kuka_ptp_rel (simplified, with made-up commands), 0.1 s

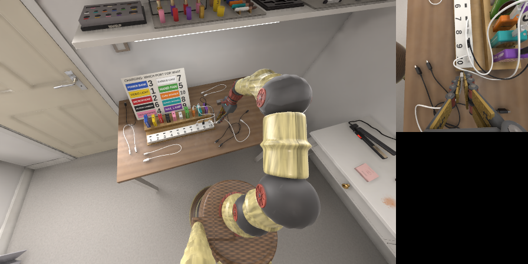R joints 3 9 47 77 19 55 59, 584 46 74, -9 28 -96, 96 28 -1, 7. Torso joints 131. Base. Camera 45 192 826, 51 0 -86, 1 -100 0

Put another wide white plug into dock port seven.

PTP_REL {A1 0.00, A2 -0.05, A3 -0.03, A4 0.02, A5 -0.01, A6 0.06, A7 0.02}
GRIP(0.0)
